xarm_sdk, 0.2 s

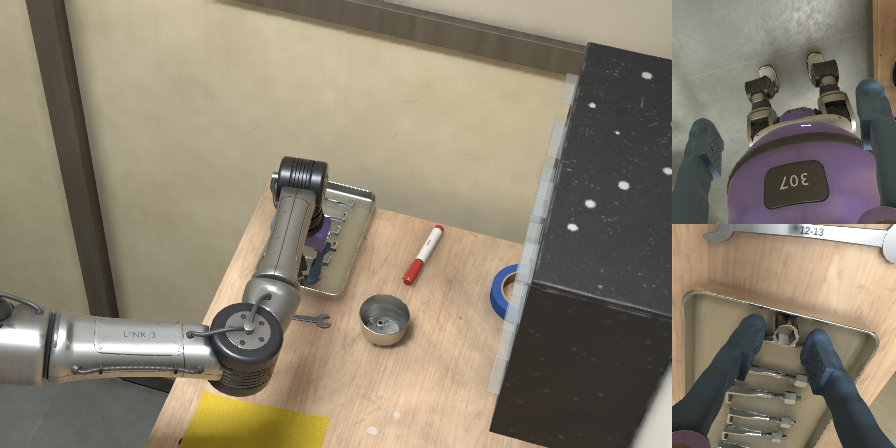R 494 -540 918, 0 0 -100, 0 100 0, 29. L 375 -36 1141, 0 0 -100, 0 -100 0, 100. Camera -590 -860 2342, 64 16 -76, 29 -96 4
right.set_servo_cartesian([494.1, -539.6, 918.1, -180.0, -0.2, 179.9])
right.set_gripper_position(246)
left.set_servo_cartesian([375.3, -36.0, 1140.9, 179.9, 0.0, 0.1])
left.set_gripper_position(850)

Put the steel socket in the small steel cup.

right.set_servo_cartesian([494.0, -539.6, 915.0, -180.0, -0.1, 179.9])
